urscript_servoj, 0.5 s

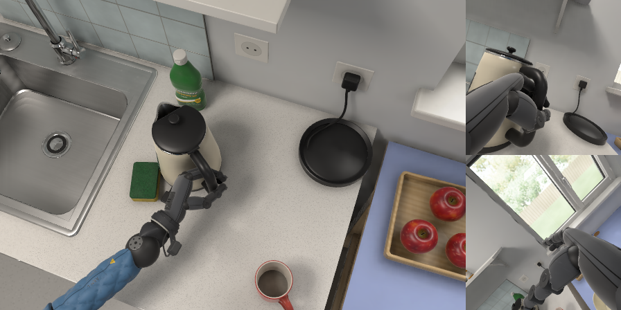R joints 68 35 -29 122 -107 59 -79, 438 -36 565, -11 98 -16, 99 10 -1, 96, tips 17 -13 122, 29 106 124, 6 107 125, -18 107 121. L joints -24 21 26 106 -43 -12 127, 420 549 117, 92 -7 -39, -24 -88 -41, 0, tips 18 -40 120, 25 -59 122, 6 -54 121, -14 -58 121. Torso joints 505. Camera 348 193 1114, 12 38 -92, 91 -41 -5
servoj([1.1815, 0.6164, -0.5128, 2.1315, -1.8615, 1.0372, -1.3843]) # right
rq_move(0) # right
set_thumb([0.017, -0.013, 0.122]) # right
set_index([0.029, 0.106, 0.124]) # right
set_middle([0.006, 0.107, 0.125]) # right
set_ring([-0.018, 0.107, 0.121]) # right
servoj([-0.4114, 0.3678, 0.4481, 1.8566, -0.7427, -0.2138, 2.2182]) # left
rq_move(255) # left
set_thumb([0.018, -0.040, 0.120]) # left
set_index([0.025, -0.059, 0.122]) # left
set_middle([0.006, -0.054, 0.121]) # left
set_ring([-0.014, -0.058, 0.121]) # left
set_torso([0.505])

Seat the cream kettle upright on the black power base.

servoj([1.1796, 0.6170, -0.5126, 2.1315, -1.8614, 1.0362, -1.3854]) # right
servoj([-0.4200, 0.3763, 0.4297, 1.8637, -0.7950, -0.2406, 2.2636]) # left
rq_move(186) # left
set_thumb([0.017, -0.025, 0.123]) # left
set_index([0.026, -0.072, 0.125]) # left
set_middle([0.006, -0.066, 0.124]) # left
set_ring([-0.015, -0.067, 0.121]) # left
